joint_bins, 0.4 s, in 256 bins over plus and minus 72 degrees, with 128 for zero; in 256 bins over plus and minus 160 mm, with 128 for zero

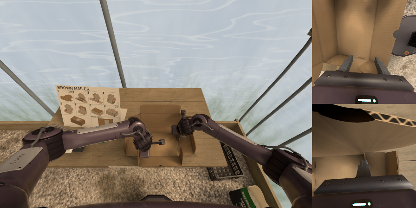R joints 36 35 -64 87 -46 -50 103, 519 -140 905, 38 1 -92, 3 -100 0, 0. L joints 52 26 -89 92 -66 -44 56, 408 57 900, 20 0 -98, -98 -1 -20, 66. Torso joints 917. Base. Head 0 49. Camera 130 0 1625, 65 0 -76, 0 -100 0

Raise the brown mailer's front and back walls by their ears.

128 128 128 128 128 128 128 0 127 149 114 162 151 98 127 153 128 128 128 128 128 128
